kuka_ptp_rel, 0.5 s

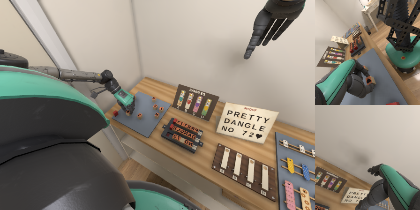R joints 110 11 -85 77 -109 86 -115, 553 52 1225, 0 0 -100, 100 0 0, 96, tips 15 -12 123, 21 106 124, 4 106 125, -13 107 122, -28 104 102. L joints 51 88 -84 84 -43 60 70, 323 458 850, 0 0 -100, -17 99 0, 10, tips 15 -29 124, 16 -62 125, 6 -44 70, -10 -40 62, -21 -40 56. Torso joints 333. Base. Head 37 46. Camera 84 49 1389, 52 42 -74, 60 -80 -3

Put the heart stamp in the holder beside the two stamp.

R: PTP_REL {A1 -0.04, A2 -0.06, A3 -0.02, A4 -0.18, A5 0.00, A6 -0.06, A7 -0.11}
L: PTP_REL {A1 2.34, A2 0.65, A3 3.91, A4 7.14, A5 -7.36, A6 5.89, A7 1.60}
L: GRIP(0.0)
L: SET_index({index_x 0.2, index_y 1.2, index_z -0.1})
L: SET_middle({middle_x 0.1, middle_y -0.2, middle_z -3.6})
L: SET_ring({ring_x 0.1, ring_y -0.9, ring_z -3.5})
L: SET_little({little_x -0.8, little_y -0.6, little_z -3.0})
